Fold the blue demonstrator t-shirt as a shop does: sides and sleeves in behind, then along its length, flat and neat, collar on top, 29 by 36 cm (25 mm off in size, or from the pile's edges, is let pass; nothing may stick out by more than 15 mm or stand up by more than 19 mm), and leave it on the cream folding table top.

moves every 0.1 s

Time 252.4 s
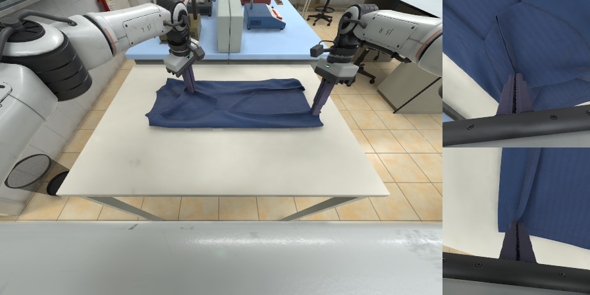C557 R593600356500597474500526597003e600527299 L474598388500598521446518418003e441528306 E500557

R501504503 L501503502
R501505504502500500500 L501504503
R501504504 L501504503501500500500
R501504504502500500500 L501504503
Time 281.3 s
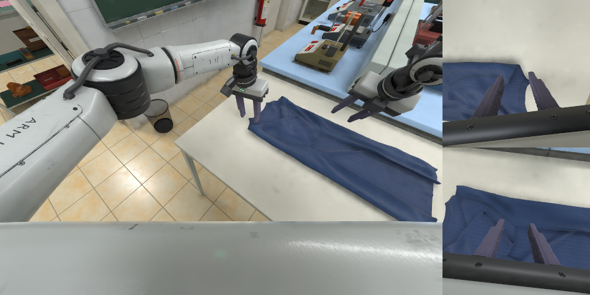C557 R615595350512590542581516444051e638518256 L535610360524597507418516555052e464536304 E500557

L502509501497492501500
L501505501498495501500
hold
L500500500
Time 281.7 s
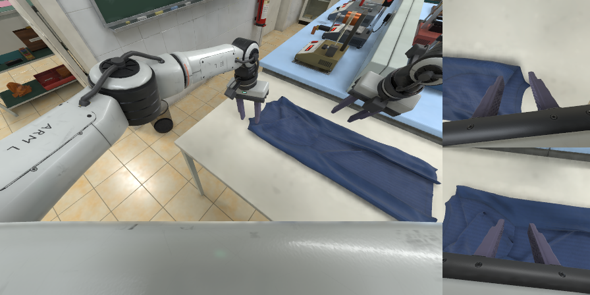C557 R615595350512590542581516444051e638518256 L535613361523597505414517548052e469538303 E500557

hold
hold
L501500499 B501500500
L501500496 B504500501
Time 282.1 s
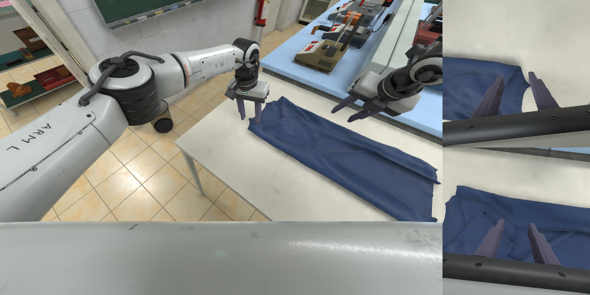C557 R615595351512590542581516444051e638518256 L536613360523597506414517548052e469538303 E500557

R499500501 L501500494 B506500503
R498500503 L500501492 B508500504
R497500502500499500500 L501501489 B510500504
R498500501 L503500487500501500500 B512500504
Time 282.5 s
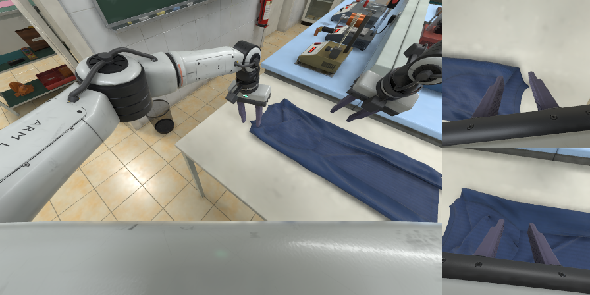C557 R614595351511590543582516444051e638518256 L536613356523597506414517548052e465537304 E500557

R499500501 L505500486 B514500505
R499500502 L504500485500501500500 B515500506
R498500502 L503500484 B515500506
L504500484 B515500506
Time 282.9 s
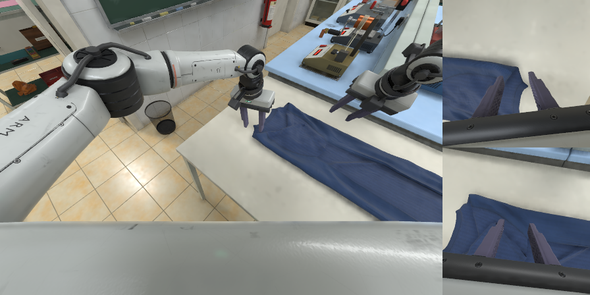C557 R613595352511590542582516445051e638518256 L538613349523597506415517549052e461535304 E500557

L505500484499501500500 B514500506
L505500485499502500500 B514500506
L505500486 B513500505
R501500499 L505500487500501500500 B511500504
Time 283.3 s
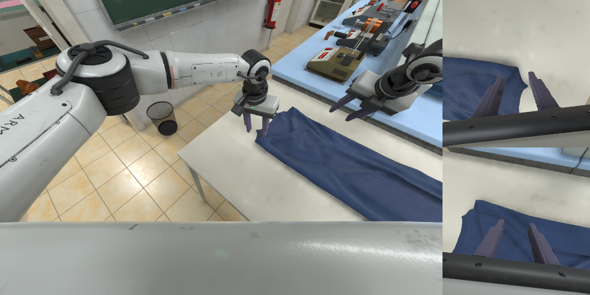C557 R613595352511590542582516444051e638518256 L540613343523597505415517551052e460534305 E500557

L504500489 B509500504
R501500498 L504499492500501500500 B507500503
R501500498 L503500495 B505500502
R502500498500501500500 L503500497
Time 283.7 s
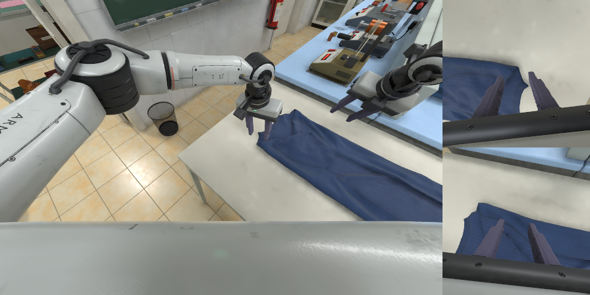C557 R614595351511590542582516444051e638518256 L542613340523597505416517552052e460534305 E500557

R502499498 L502500498500501500500
R503499498 L502499498
R502500499
hold
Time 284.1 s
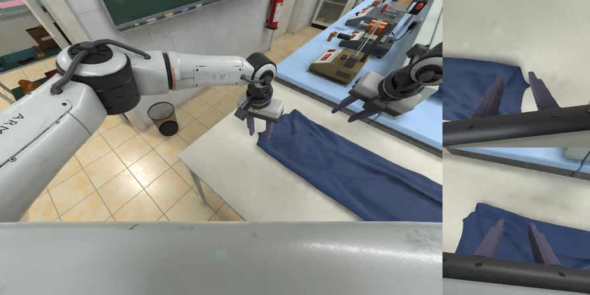C557 R615595350512590542581516444051e638518255 L543613339523597505417517552052e460534305 E500557

hold
hold
R495503507498502500500
R489506514496504500500e489497526 L500501500
R486507516495505499500e486500531
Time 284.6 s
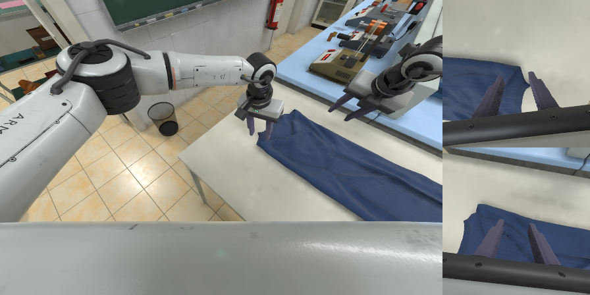C557 R612596353513591539579514441051e636517261 L543613339523597505417517552052e460534305 E500557

R487508515495505499500e486501528
R487506516496504500500e484503529
R486507516496504500500e484505527 L500501500
R486507516496505499500e482503526
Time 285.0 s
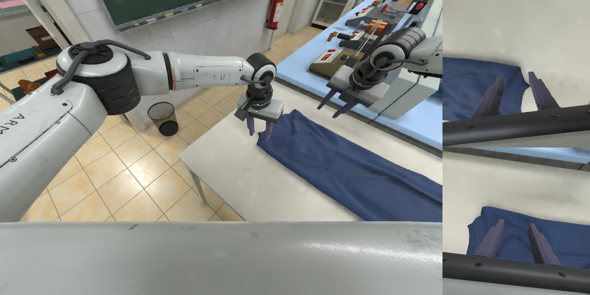C557 R606600360516594532575509435051e629519274 L543613339523597505417517552052e460534305 E500557

R487507515496505499500
R487506515496505499500 L500500500
R487507516496504500500 L501500500
R486507516496504500500 L501501500
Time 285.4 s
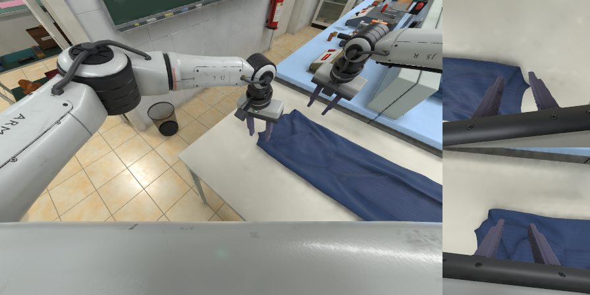C557 R601603367519595524570504429051e619520285 L543613339523597505417517552052e460534305 E500557

R487507515496505499500
R487506515496505499500
R486506516496504499500 L499501500
R486507516496504500500
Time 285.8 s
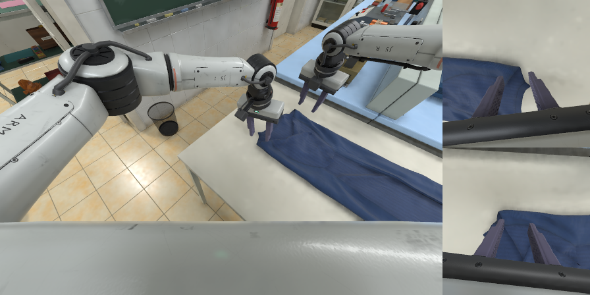C557 R595605373521596517565499424051e607522295 L543613339523597505417517552052e460534305 E500557

R487507516496505500500 L500501501
R487506516496505499500
R487506515496504499500
R492504509
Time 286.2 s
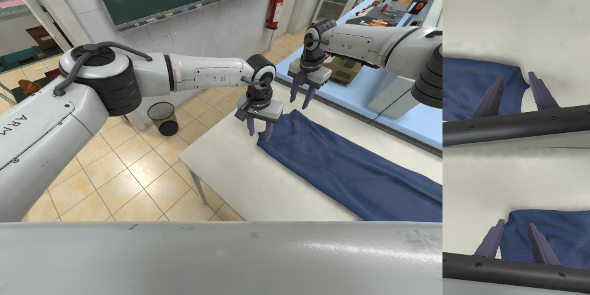C557 R588609380523597507560492420051e590529304 L543614339523597505417517552052e461534305 E500557

L500501500
hold
hold
R502506503501499499500 L501503500500502500500
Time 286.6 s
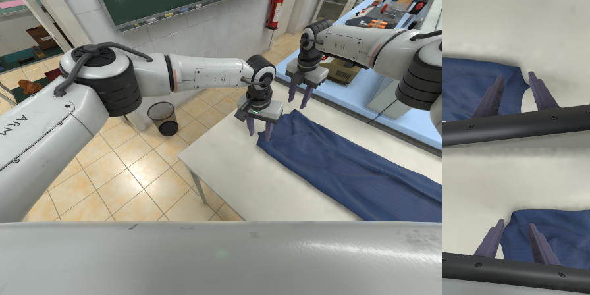C557 R588609381523597507559492420051e588530304 L543614340523597505417517552052e460534305 E500557

R504512505501499498500 L503506500501503500500
R505514505501498498500 L504508500501504500500
R504513505502498498500 L503508501501504500500
R504514504502498498500 L502508500501504500500
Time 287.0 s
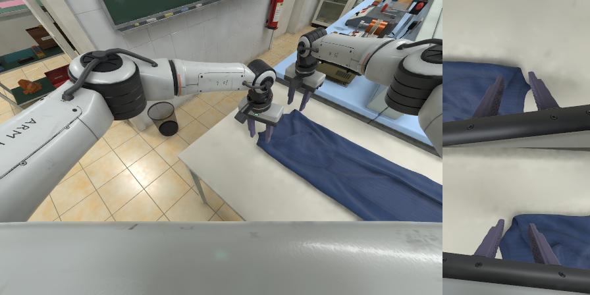C557 R589614383525596509561492421051e587533305 L544617340523597504419517556052e462537305 E500557

R503513504501498498500 L502508500501503500500
R501513503 L501509500
R500513501 L500510500500501500500
R500512500 L500510501
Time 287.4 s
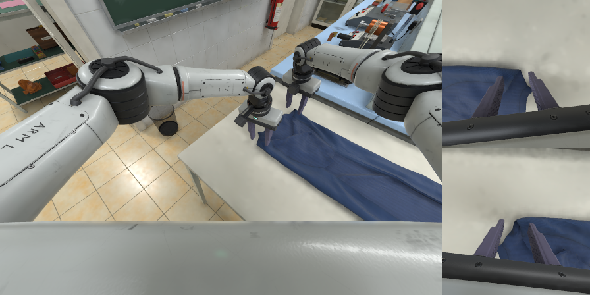C557 R590620384527596511562491422051e584537305 L545621339523597504421516560052e463539304 E500557

R500512500 L500510501
R500511500 L500511500
R500511500 L500511500
R500507500 L500506500
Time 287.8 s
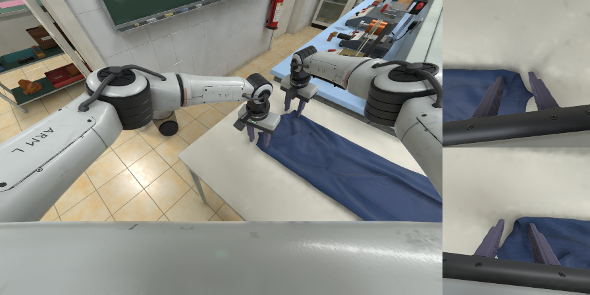C557 R590626384527596511562491422051e583541305 L545626340523597504421516560052e464542304 E500557

hold
hold
hold
R501500499500500500495 L501501499500500500494
R501500498500500500489 L502501498500500500488
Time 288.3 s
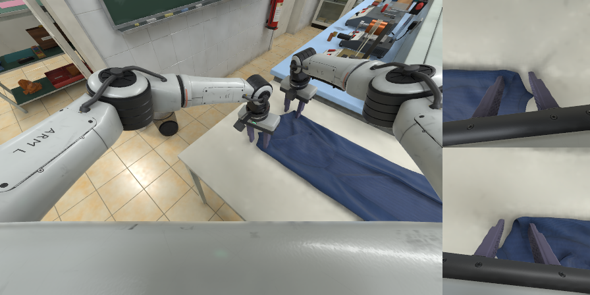C557 R591626384527596511562491422051e583541305 L545626340523597505421516560052e464542304 E500557

R502500498 L503501497
R502500498500499500483 L504501497500500500482
R502500498 L504501497
R502500498500500500491 L503500498500500500492
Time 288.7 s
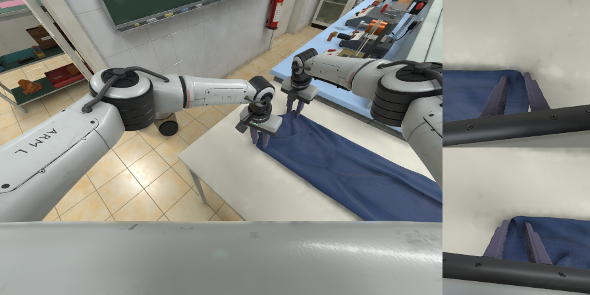C557 R591626383527596511563491423034e585540305 L546626339523597505421515560035e465542304 E500557

R502500498 L502500499
R502500498500500500493 L502500499500500499493
R502500497 L502500498
R502500497500500500493 L503499498500500500493
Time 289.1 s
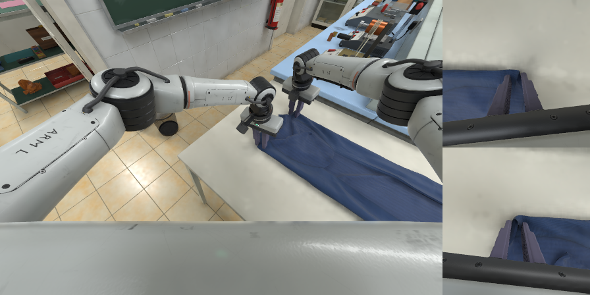C557 R592626382527596511563491423021e588539304 L547626338523597505422516560022e465542304 E500557

R502500497 L503499498
R503501497500500500494 L503500498500500500494
R503501497 L503500498
R503501497 L503500497500500500495
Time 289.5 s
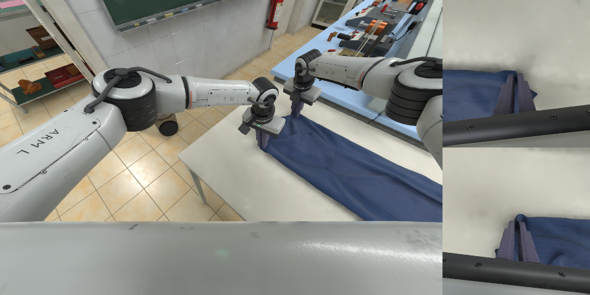C557 R593626381527596511563491423009e590538303 L548626337523597505422516560008e466542303 E500557

R502501498 L503500498
R502501498 L502501498
R501501498500500500495 L502501499
R501501499
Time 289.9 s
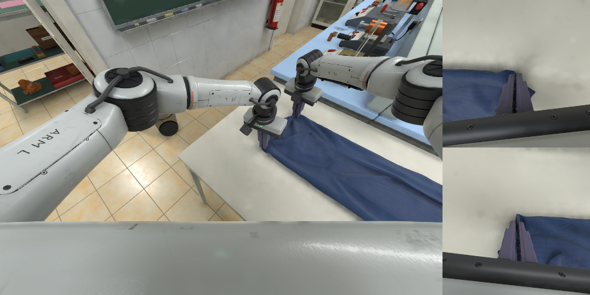C557 R594625380527595512563491422005e592537303 L549626336523597505422516560004e467542303 E500557

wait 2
L500501500
hold
R499501500 L500500500
R499496501500500501500 L499495500
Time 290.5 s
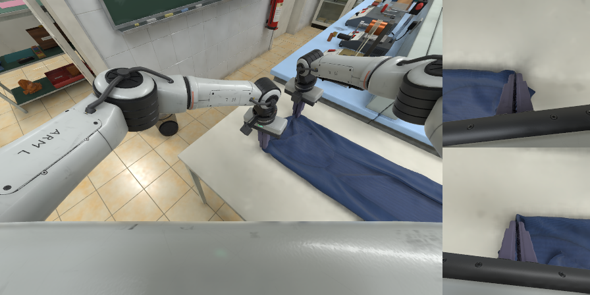C557 R594625380527595512563492422005e592537303 L549625336523597505422516560004e467541303 E500557

R499490502501499501500 L499489501
R498486502501498501500 L499485501
R498484502501498501500 L499484500
R498485502 L499485501
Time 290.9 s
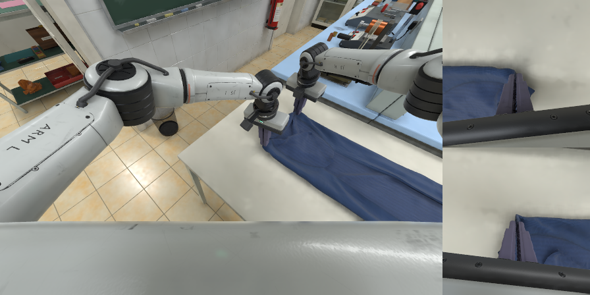C557 R593620380526596513564494424005e595533302 L549620336523597505422516560004e466538304 E500557

R499485502501499501500 L498485501
R498485502501498501500 L498486500
R499486501501498501500 L499486501
R499491501 L500491501
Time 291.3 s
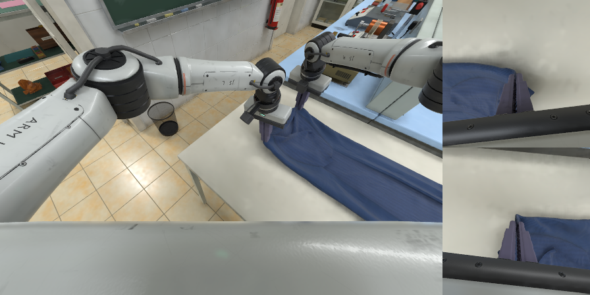C557 R593613381524596515566495425005e597529301 L548613337523597505422516560004e464535304 E500557

hold
hold
hold
hold
hold
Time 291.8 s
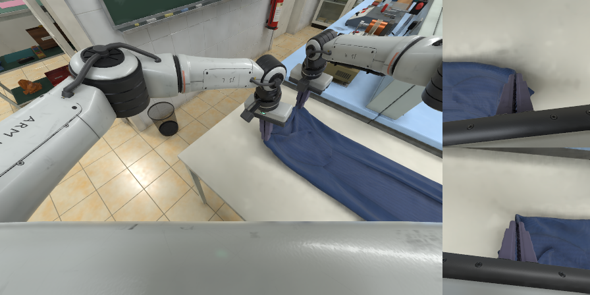C557 R592613381524596515566496425005e597529301 L548613337523597505422516560004e464534304 E500557

R498493502501500500500 L497492502
R496485504 L495483504501500500500
R495481504501499499500 L494478505
R494481504502499499500 L494479504501501500500
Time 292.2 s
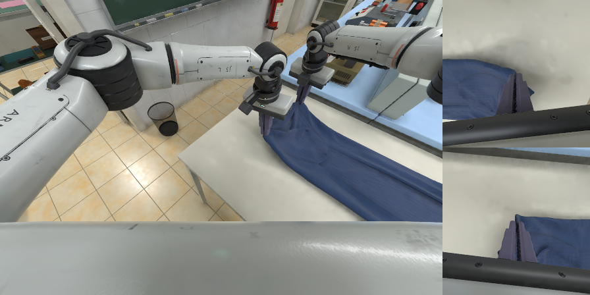C557 R591606383524595517567496426005e596527301 L546605339523597506422515560004e462531305 E500557

R495482504 L494479504502501500500
R496482504501499500500 L495480504
R496482504501499499500 L495479505501501500500
R497481504502500499500 L495479504501501500500
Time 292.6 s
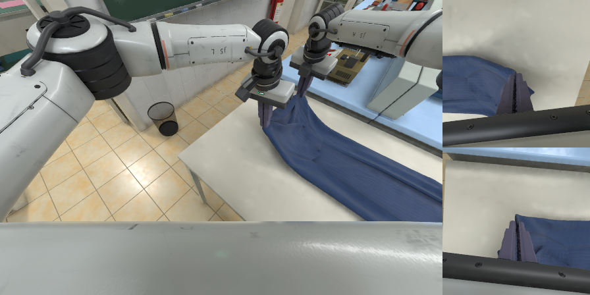C557 R589598385525595520567498426005e596523301 L544596340524597508423514562004e459526305 E500557

R497481503502500499500e498487499 L496479503502501500500
R497481503 L497480503
R497481503501499500500 L497479503501500500500
R497481503502499500500 L497479503501500500500
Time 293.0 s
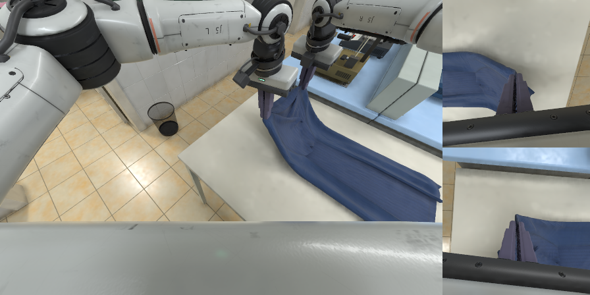C557 R588590386525594522568499427005e595518300 L542587342524597510423513562004e458521305 E500557

R499480501501499499500 L498479501502501500500
R500479500501499499500 L499479500
R500480500 L500478500501500500500
R500480500500499500500 L501478500501500501500
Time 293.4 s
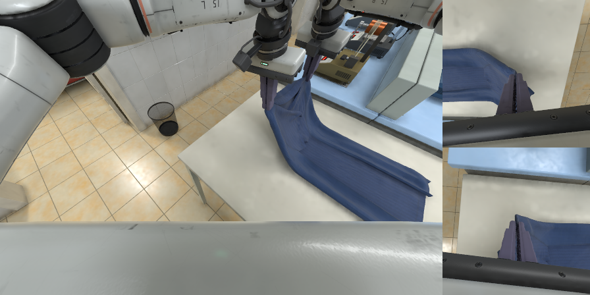C557 R587581386526594524569499427005e595514299 L542578342524596512423511563004e457516304 E500557

R500479500500498500500 L501479499502501501500
R500479499 L501479499
R500478499501499500500 L500478499501501501500
R500479500 L500478499501501501500
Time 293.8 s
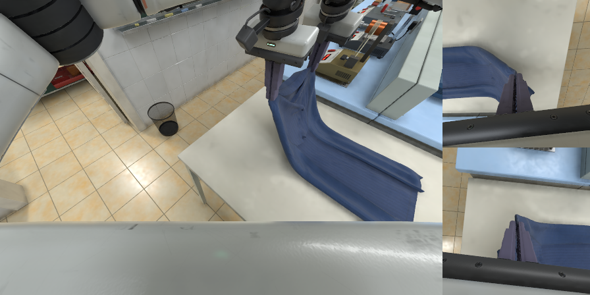C557 R587572386525593525570500429005e595510298 L542568342522597514424509564004e458511303 E500557

R501479500501499499500 L501478499502500500500
R501479500 L501478499502500500500
R501478499500499500500 L500478499
R500478499500499500500 L501478499501501501500
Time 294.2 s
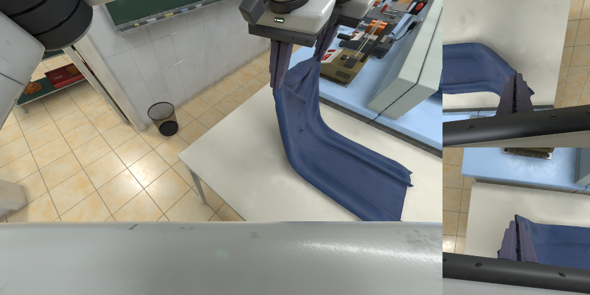C557 R588562385525593526571500430005e595507297 L542558341522596516424507565004e459507301 E500557

R501478500501499499500 L501478500
R501477500 L502478499502501501500
R501478499501499500500 L502478498
R501479499 L501480498
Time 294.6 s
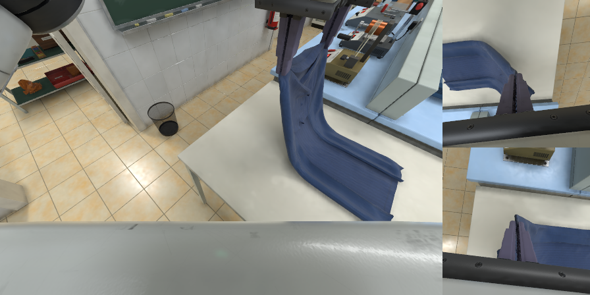C557 R588553385525593528572501431005e593503296 L543549341521596517425505566004e462502298 E500557

R501487499500499500500 L501487499501500500500
hold
hold
hold
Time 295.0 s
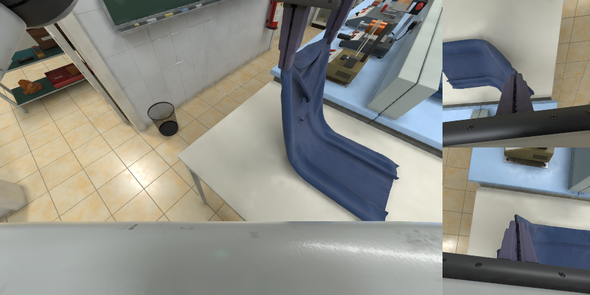C557 R588550385525593527573501431005e593502296 L543547341521596518425504566004e463500298 E500557

E498500
E482496
E453490
E420482
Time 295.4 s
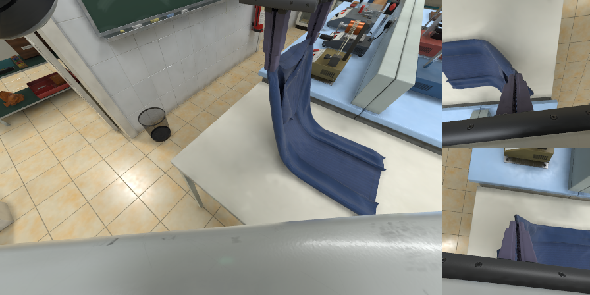C556 R571551393522593530580501440005e585502305 L531547344519596520418504557004e456501292 E494556

E394476
E384474
E393476
E420482
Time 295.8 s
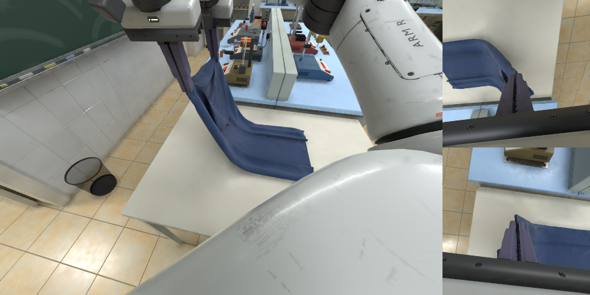C550 R491553403506593537599501483005e544504332 L478549342508596527401504513004e435503261 E466549

hold
hold
hold
hold
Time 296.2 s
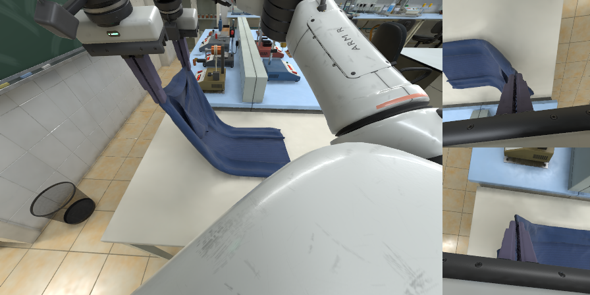C548 R473553400502593537600501494005e533504335 L467549338505596528400504502004e432503253 E460548

hold
hold
hold
R508500500501500501500 L508499499500501498500
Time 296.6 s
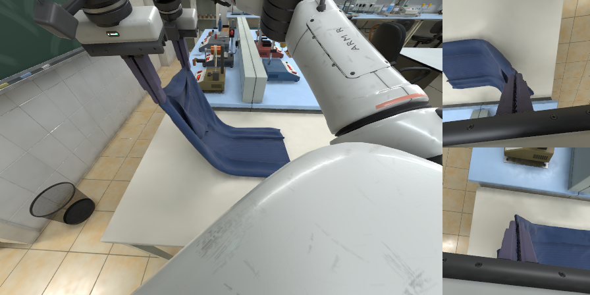C548 R473553400502593537600501494005e533504335 L467549337505596528400505502004e432503253 E460548

R516500500501499501500 L516499499501502496500
R520499500501499502500 L521499499502502495500
R519500499501499502500 L520499498502502494500e497499498
R517500499501498501500 L519500498501503494500
